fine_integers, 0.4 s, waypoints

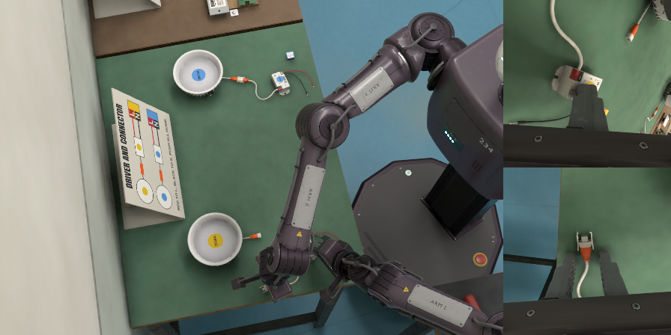R 601 -45 12, 0 0 -100, -19 -98 0, 27. L 476 -61 36, 18 -69 -70, 18 -68 71, 0. Base. Camera 815 228 1735, -19 -30 -93, -82 57 -2
60131,-4485,1206,-31266,2933,37,2671,47565,-6139,3594,23367,2967,1244,0,0,0,0

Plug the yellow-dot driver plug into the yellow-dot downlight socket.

60132,-4460,1141,-31264,2933,50,2269,47506,-6103,3407,23390,2930,1223,0,-3,4,5
